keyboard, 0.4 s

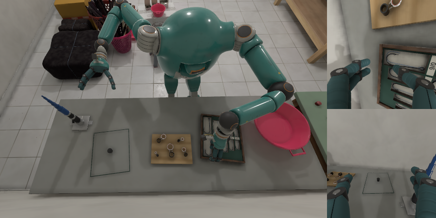R -322 581 404, 4 14 -99, -99 -12 -6, 126, tips 0 -75 146, 12 74 147, -12 74 147. L 240 760 124, -5 93 -38, 10 38 92, 50, tips 0 34 145, 12 -33 146, -12 -33 147. Base. Camera 1567, -1 90 44, 100 1 0

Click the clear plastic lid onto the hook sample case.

L> a12 f13 s20
